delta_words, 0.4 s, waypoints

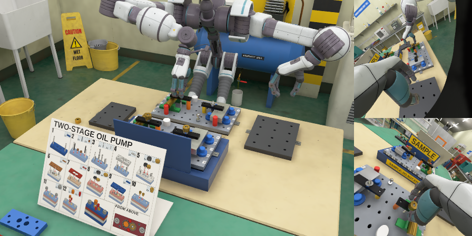R 15 768 1385, -2 100 1, -40 0 -92, 34, tips 19 29 153, 34 84 155, 8 85 155. L 443 680 1219, 1 100 0, 98 -1 -18, 40, tips 21 -28 153, 33 -88 155, 9 -88 155. Base. Camera 877, 0 55 83, 100 1 0

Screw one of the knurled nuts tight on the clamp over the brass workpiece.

R up 1 away 1 ccw 41 tipright 1 close 3t502503500i499500500m501500500 L right 0 tipaway 0 open 1t500500500i500500500m500500500 B500500500
